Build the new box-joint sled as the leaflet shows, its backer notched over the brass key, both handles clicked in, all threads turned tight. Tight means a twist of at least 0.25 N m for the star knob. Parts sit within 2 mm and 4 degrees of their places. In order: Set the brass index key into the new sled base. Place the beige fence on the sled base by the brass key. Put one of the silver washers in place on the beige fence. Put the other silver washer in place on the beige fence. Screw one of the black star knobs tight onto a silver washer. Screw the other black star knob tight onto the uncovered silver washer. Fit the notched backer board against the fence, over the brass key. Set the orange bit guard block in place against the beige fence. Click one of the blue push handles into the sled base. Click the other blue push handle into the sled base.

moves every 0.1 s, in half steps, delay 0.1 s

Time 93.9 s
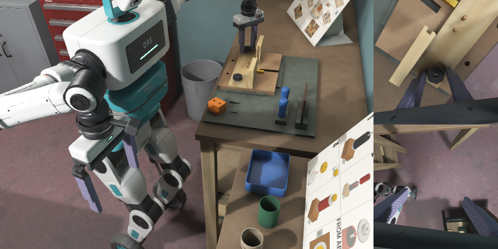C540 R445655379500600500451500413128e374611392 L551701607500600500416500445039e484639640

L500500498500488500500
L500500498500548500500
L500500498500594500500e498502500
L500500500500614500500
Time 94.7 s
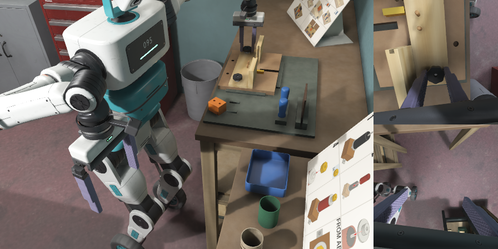C540 R445655379500600500451500413128e374611392 L551701607500600500407500536038e484639640

L500500498502616500500e500498500
L502500500500616500500
L502500500500616502500e502502500
L502500498500616500500
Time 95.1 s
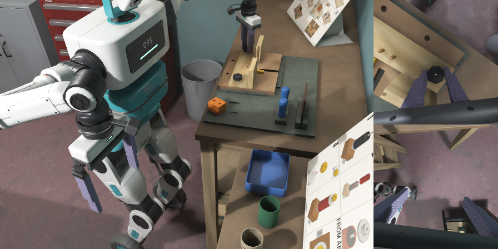C540 R445655379500600500451500413128e374610392 L551701607500600500468500595038e484639640

L502500498500616500500
L502500498502616500500e502500500
L502500498502618500500
L502500498502618500500
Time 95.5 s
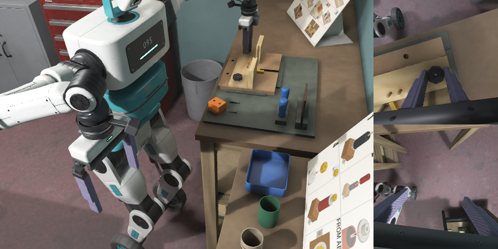C540 R445655379500600500451500413128e374611392 L551702607500600500552500585038e484638640

L502500498502616500500e500500500
L502500498500616500500
L502500498500616500500
L502500498500616498500e498502500
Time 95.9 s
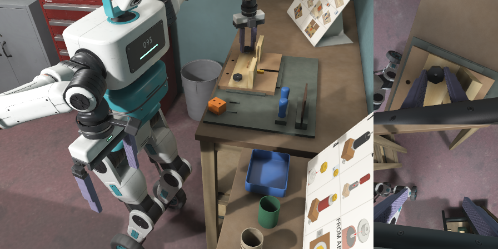C540 R445655379500600500451500413128e374610392 L551702607500600500599500514038e484638640

L500500498500618500500
L500500498500618500500
L500500498500616500500e498502500
L500500498500616500500
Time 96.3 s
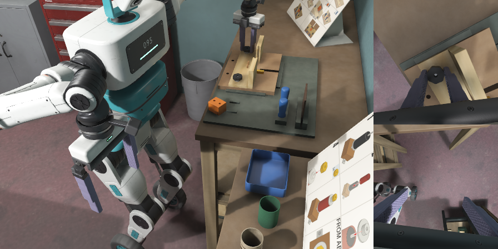C540 R445655379500600500451500413128e374611392 L551702607500600500574500432038e484637640

L500500498500616500500
L500500498500616500500e498500500
L500500498500610500500
L500500498500568500500
